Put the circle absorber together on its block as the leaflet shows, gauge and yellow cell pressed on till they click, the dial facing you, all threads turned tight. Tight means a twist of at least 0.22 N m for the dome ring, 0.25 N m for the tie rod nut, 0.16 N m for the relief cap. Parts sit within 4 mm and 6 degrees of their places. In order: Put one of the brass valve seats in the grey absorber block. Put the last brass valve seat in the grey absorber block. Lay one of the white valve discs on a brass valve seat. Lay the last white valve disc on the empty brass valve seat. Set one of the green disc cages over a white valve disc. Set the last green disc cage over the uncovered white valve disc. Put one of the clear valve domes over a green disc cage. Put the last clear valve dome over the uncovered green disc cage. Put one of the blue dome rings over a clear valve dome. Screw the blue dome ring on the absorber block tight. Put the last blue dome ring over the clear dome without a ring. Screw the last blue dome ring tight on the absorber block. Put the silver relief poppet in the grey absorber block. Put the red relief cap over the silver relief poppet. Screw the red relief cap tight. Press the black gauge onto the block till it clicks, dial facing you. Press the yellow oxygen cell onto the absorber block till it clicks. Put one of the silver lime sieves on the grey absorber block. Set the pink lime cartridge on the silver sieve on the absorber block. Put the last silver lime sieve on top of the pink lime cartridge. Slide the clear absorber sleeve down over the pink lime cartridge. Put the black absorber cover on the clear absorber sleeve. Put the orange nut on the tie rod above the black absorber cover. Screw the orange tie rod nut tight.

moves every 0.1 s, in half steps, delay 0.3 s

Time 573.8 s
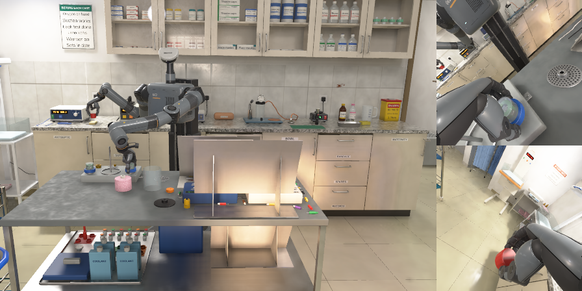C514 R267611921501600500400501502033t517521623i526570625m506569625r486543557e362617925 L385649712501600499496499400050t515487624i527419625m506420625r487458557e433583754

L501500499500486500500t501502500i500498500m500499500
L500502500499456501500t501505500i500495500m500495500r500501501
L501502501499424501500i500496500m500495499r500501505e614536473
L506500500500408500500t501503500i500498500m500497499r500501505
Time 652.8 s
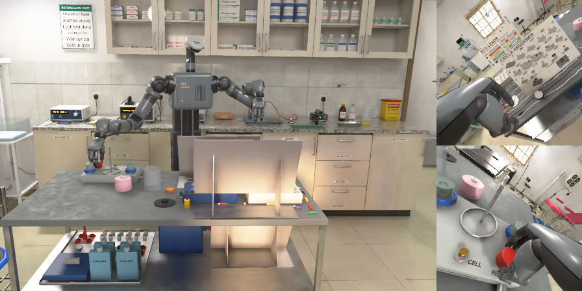C514 R333648735498600501495501400038t517519624i526574625m506573624r487540567e358607844 L558593783501600500498500600012t517473623i525434625m506456575r487460567e569586887

R497496500t500502500i500498500m500498500
R497498500501504499500t500506498i500494499m500495499r500500499
R499498499500514500500t500511497i499492498m500493498r500500497
R500500500500546500500t500513497m500493498
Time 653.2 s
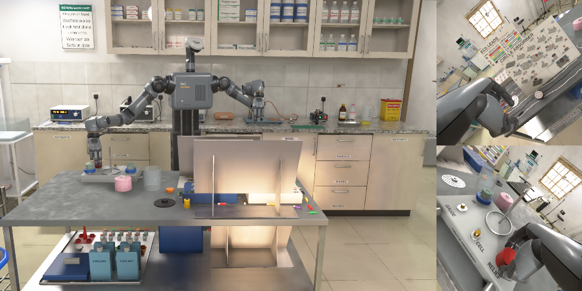C514 R333648735499600500533501406036t517522624i526574625m506574625r487540567e351601841 L558593783502600500498500600012t517473623i525434625m506456575r487460567e569586887

R499500501500580500500r500500497e546544522
R499498501500592500500r500500497
R500498500500596500500i499493499r500500497
R499498499500598503500r500500497
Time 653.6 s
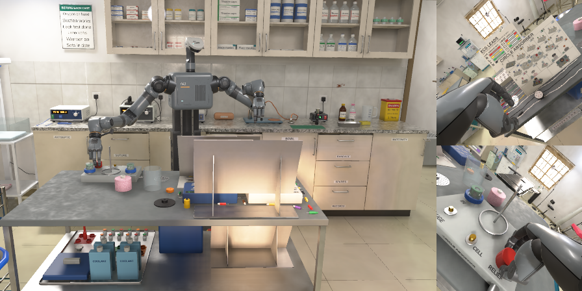C514 R333648735499600501508501400033t517522623i526572624m506571624r487540564e353603843 L558593783502600500498500600012t517473623i525434625m506456575r487460567e569586887

R499498499500598503500
R500498500500598503500t502512497r500501497
R499498501501596501500
R497498500501596501500
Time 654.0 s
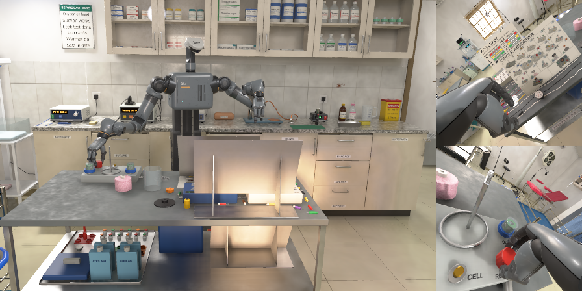C514 R333648735500600501432501426033t516523623i526572624m506571624r487540560e372614839 L558593783502600500498500600012t517473623i525434625m506456575r487460567e569586887

R499498499501596501500r500501499
R500498500501596501500
R500498500501596501500
R497498500501596501500
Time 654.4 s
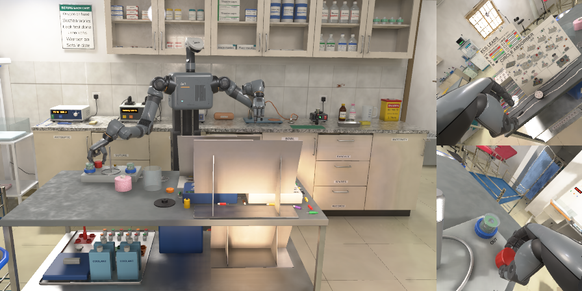C514 R333648735500600500400500491033t517522623i526571624m506571624r487541558e384614822 L558593783502600500498500600012t517473623i525434625m506456575r487460567e569586887

R497498500500596500500
R497498500500594500500
R497498500501588501500
R500498500501556501500
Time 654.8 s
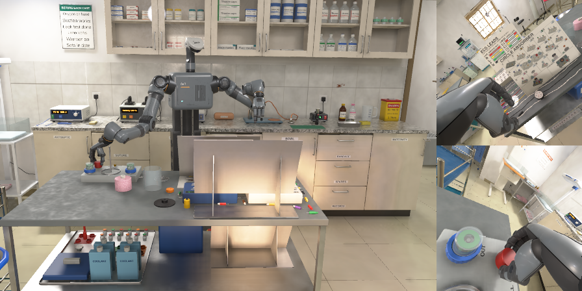C514 R333648735500600500421500561033t516522623i526571624m506571624r487542557e389602802 L558593783502600500498500600012t517473623i525434625m506456575r487460567e569586887

R500498500500520500500
hold
hold
R499498501500496500500t502511498i500496499m500496499r500501499
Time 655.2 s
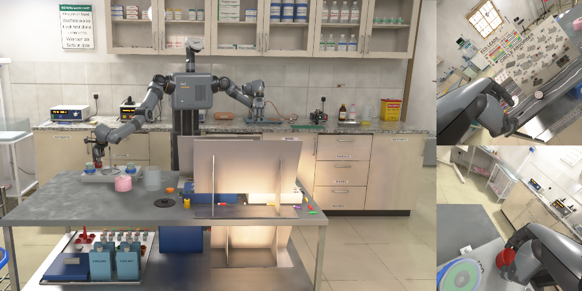C514 R333648735500600501453499588033t516522623i526571624m506571624r487542557e387588790 L557593783502600500498500600012t517473623i525434625m506456575r487460567e569586887

R499498501500494500500t501504500i500498500m500498500
R499498501500494500500t500499500i500501500m500501500r500499500
R500498500500494500500i500501500m500501500r500499501
R500498500500492500500t500499500i500502500m500502500
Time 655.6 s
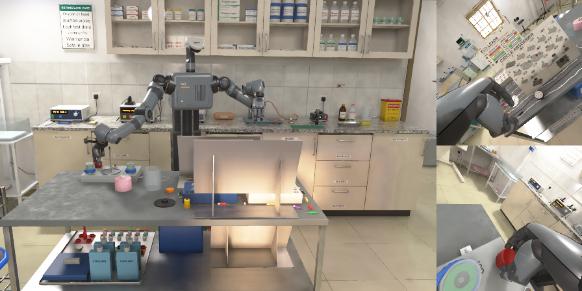C514 R333648735500600501451499587034t516522623i526571625m506571625r486543556e387589790 L558593783502600500498500600012t517473623i525434625m506456575r487460567e569586887

R500500500500486500500t500498500i500502500m500503500
R500502500500456500500t500496500i500504500m500505500r500500501
R501502501499422499500t500496500i500504500r500499505e506584581
R501500504499406499500r500498506
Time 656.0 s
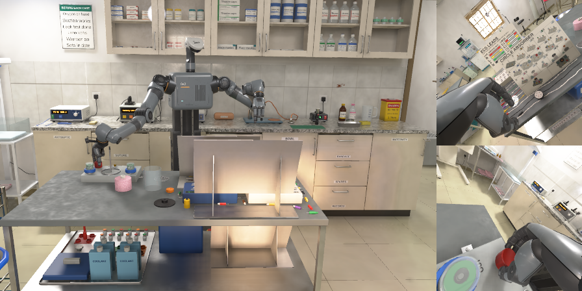C514 R333648735500600501445499584038t516519623i526573625m506574625r487542557e388592792 L558593783502600500498500600012t517473623i525434625m506456575r487460567e569586887

R501500504500402500500r500499506
R501500501500404500500r500500504
R501500501500404500500t500504500i500497500m500497500r500500504
R500500500499402499500t500506500i500495500m500495500r500500502e463528591
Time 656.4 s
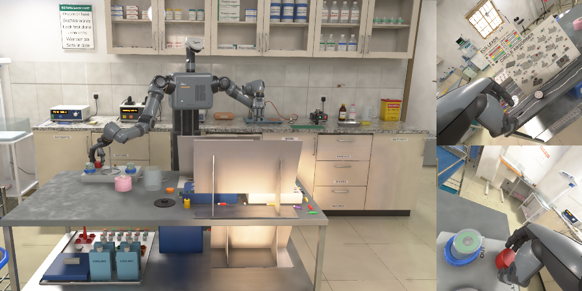C514 R333648735500600501409500540045t516516623i526577625m506578625r487540562e388605806 L558593783502600500498500600012t517473623i525434625m506456575r487460567e569586887

R500500500499402499500m500495500
R499498501499404499500t500504500i500495500m500495500
R497498503499412499500t500504500i500499500m500495500
R497498500499448499500t500499500m500499500
